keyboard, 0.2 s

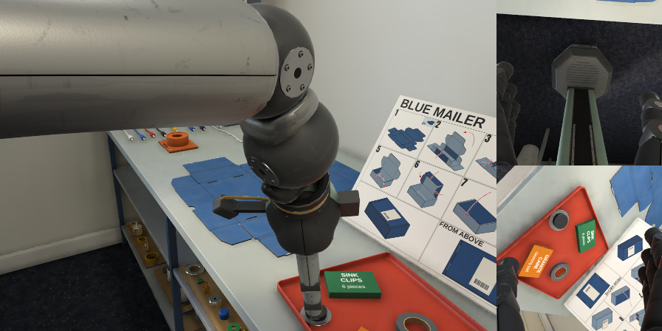R 79 298 437, 19 81 55, 2 -56 83, 126, tips 0 -75 145, 23 74 147, 0 74 147, -23 74 147. L -251 179 811, 0 100 0, 46 0 -89, 126, tips 0 76 145, 23 -74 147, 0 -74 147, -23 -74 147. Base. Camera 1265, 0 39 92, 100 0 0

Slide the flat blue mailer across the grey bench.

R> d4 f22 w44 i3 q2
